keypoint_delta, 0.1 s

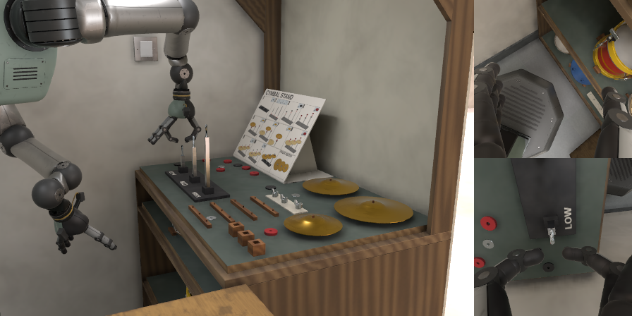R -193 321 1537, -3 100 -2, -93 -4 -37, 21, tips 0 -20 129, 23 102 129, 0 19 131, -23 102 130. L -433 554 1224, 20 83 52, 96 -6 -27, 126, tips 0 76 145, 23 -74 147, 0 -74 147, -23 -74 147. Base. Camera 1254, 0 24 97, 100 1 0

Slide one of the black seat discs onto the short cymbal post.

R497489518503500507493500509t500497500i500499500m500503500r500500500 L500500500 B500500500
